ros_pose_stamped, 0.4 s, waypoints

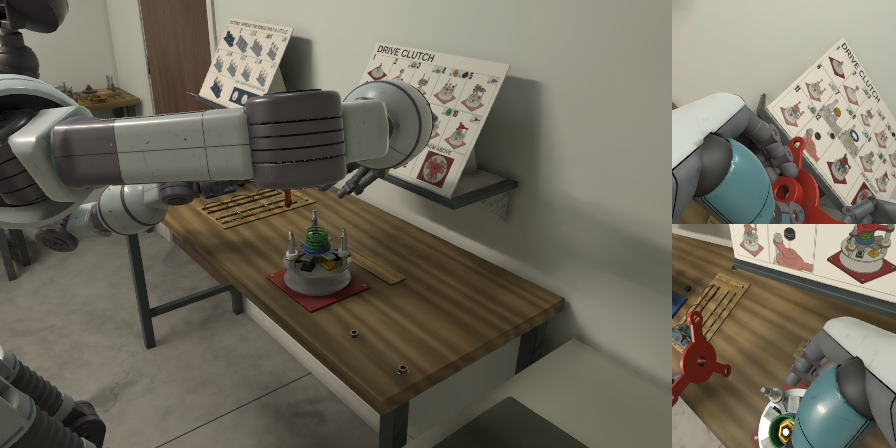R 637 -244 238, -63 46 -62, 77 41 -48, 55, tips 22 7 153, 22 109 155, 9 54 93. L 606 -55 221, 44 -90 -2, -89 -44 -9, 26, tips 22 -32 153, 33 -77 154, 9 -80 155. Base. Camera -63 -1185 702, 54 73 -42, 80 -60 0
right_pose: {position: {x: 0.6373, y: -0.2443, z: 0.2376}, orientation: {x: -0.543, y: -0.719, z: 0.008, w: 0.434}}
right_gripper: {position: 0.0550}
right_thumb: {thumb_x: 0.0216, thumb_y: 0.0065, thumb_z: 0.1531}
right_index: {index_x: 0.0215, index_y: 0.1093, index_z: 0.1545}
right_middle: {middle_x: 0.0085, middle_y: 0.0545, middle_z: 0.0928}
left_pose: {position: {x: 0.6061, y: -0.0547, z: 0.2206}, orientation: {x: 0.589, y: -0.405, z: 0.610, w: 0.341}}
left_gripper: {position: 0.0258}
left_thumb: {thumb_x: 0.0222, thumb_y: -0.0324, thumb_z: 0.1531}
left_index: {index_x: 0.0333, index_y: -0.0771, index_z: 0.1545}
left_middle: {middle_x: 0.0088, middle_y: -0.0802, middle_z: 0.1549}
base: {forward: 0.0000, left: 0.0000, turn_left: 0.000}

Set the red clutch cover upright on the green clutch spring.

right_pose: {position: {x: 0.6193, y: -0.2925, z: 0.2308}, orientation: {x: -0.466, y: -0.815, z: 0.008, w: 0.345}}
right_gripper: {position: 0.0553}
right_thumb: {thumb_x: 0.0216, thumb_y: 0.0068, thumb_z: 0.1531}
right_index: {index_x: 0.0216, index_y: 0.1091, index_z: 0.1545}
right_middle: {middle_x: 0.0086, middle_y: 0.0542, middle_z: 0.0927}
left_pose: {position: {x: 0.6040, y: -0.0865, z: 0.2190}, orientation: {x: 0.620, y: -0.513, z: 0.500, w: 0.321}}
left_gripper: {position: 0.0109}
left_thumb: {thumb_x: 0.0251, thumb_y: -0.0616, thumb_z: 0.1442}
left_index: {index_x: 0.0311, index_y: -0.0635, index_z: 0.1496}
left_middle: {middle_x: 0.0081, middle_y: -0.0648, middle_z: 0.1490}
base: {forward: -0.0001, left: 0.0000, turn_left: 0.000}
